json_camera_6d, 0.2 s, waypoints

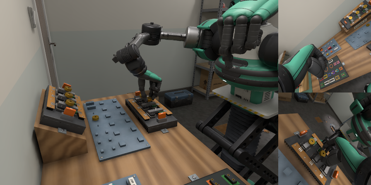R 40 22 759, 5 94 33, 74 -26 62, 18, tips 15 31 124, 24 65 126, 7 64 125, -10 43 56, -22 42 50. L 181 -59 360, 0 93 38, 93 -14 35, 0, tips 21 -44 81, 17 -48 125, 6 -43 74, -10 -40 66, -22 -38 60. Base. Camera 387, 0 -93 -38
{"right": {"position": [0.040, 0.022, 0.759], "rotation": [-0.667, -0.215, 0.713, 0.743, -0.257, 0.618], "gripper": 0.018, "thumb": [0.015, 0.031, 0.124], "index": [0.024, 0.065, 0.126], "middle": [0.007, 0.064, 0.125], "ring": [-0.010, 0.043, 0.056], "little": [-0.022, 0.042, 0.050]}, "left": {"position": [0.181, -0.059, 0.360], "rotation": [-0.376, -0.349, 0.858, 0.927, -0.142, 0.348], "gripper": 0.000, "thumb": [0.021, -0.044, 0.081], "index": [0.017, -0.048, 0.125], "middle": [0.006, -0.043, 0.074], "ring": [-0.010, -0.040, 0.066], "little": [-0.022, -0.038, 0.060]}, "base": [0.000, 0.000, 0.000]}

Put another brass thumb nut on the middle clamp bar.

{"right": {"position": [0.041, 0.025, 0.760], "rotation": [-0.667, -0.213, 0.714, 0.743, -0.256, 0.618], "gripper": 0.003, "thumb": [0.018, 0.046, 0.120], "index": [0.022, 0.054, 0.122], "middle": [0.006, 0.058, 0.122], "ring": [-0.010, 0.042, 0.056], "little": [-0.022, 0.042, 0.050]}, "left": {"position": [0.181, -0.059, 0.360], "rotation": [-0.376, -0.349, 0.858, 0.927, -0.142, 0.348], "gripper": 0.000, "thumb": [0.021, -0.044, 0.080], "index": [0.017, -0.048, 0.125], "middle": [0.006, -0.043, 0.074], "ring": [-0.010, -0.040, 0.066], "little": [-0.022, -0.038, 0.060]}, "base": [0.000, 0.000, 0.000]}
